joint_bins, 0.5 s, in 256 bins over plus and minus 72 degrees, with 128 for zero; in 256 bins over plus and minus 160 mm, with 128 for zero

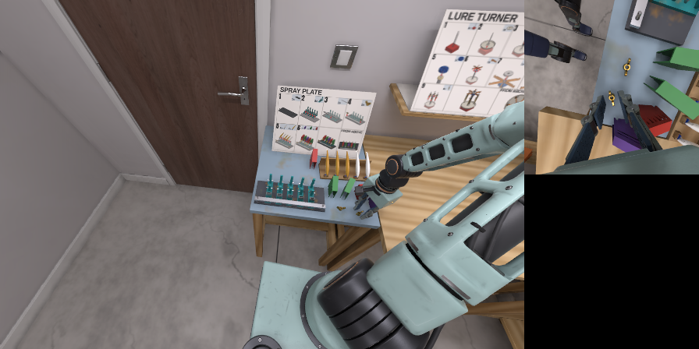R joints 47 45 25 121 -46 24 -108, 396 -168 34, 0 0 -100, 84 54 0, 30. Torso joints 434. Base. Camera -8 149 741, 57 11 -81, 19 -98 0

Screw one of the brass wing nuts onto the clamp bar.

126 130 126 127 126 126 130 56 128 128 128 128
